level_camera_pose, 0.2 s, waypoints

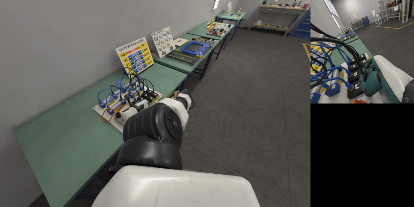R -114 594 544, -29 55 78, 94 -1 35, 0, tips 18 39 104, 19 55 107, 7 45 63, -10 43 56, -22 42 51. Base. Head -85 49. Camera 680, 0 75 66, 100 0 0
R472649386471555578594499535000t500500500i500500500m500500500r500500500l500500500 B500500500 E500500

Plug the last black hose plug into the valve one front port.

R473652385472556578594500535000t501517491i504483490l501499501
